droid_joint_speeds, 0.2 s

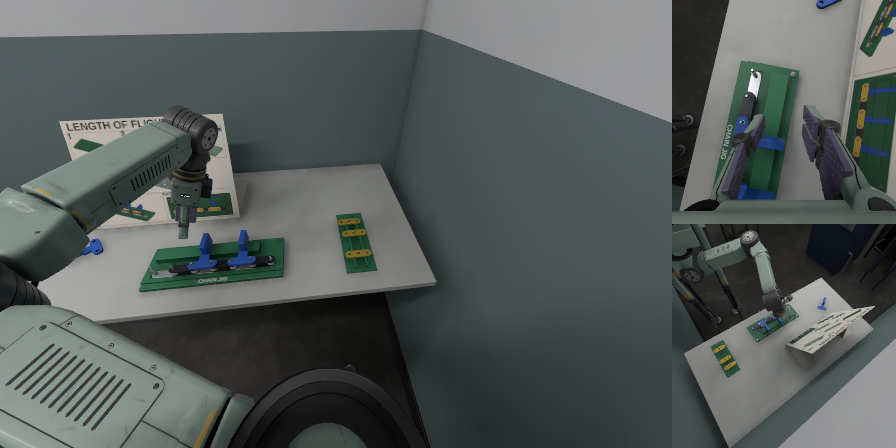R joints -74 107 89 94 94 102 -121, 688 327 108, -8 41 -91, 98 22 2, 48. Torso joints 618. Base. Camera 237 -7 530, 70 -6 -71, -8 -100 0

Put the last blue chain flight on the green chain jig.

[0.17, -0.02, 0.08, -0.52, -0.05, 0.09, -0.05, 0.62, 0.000, 0.000, 0.000, 0.00]
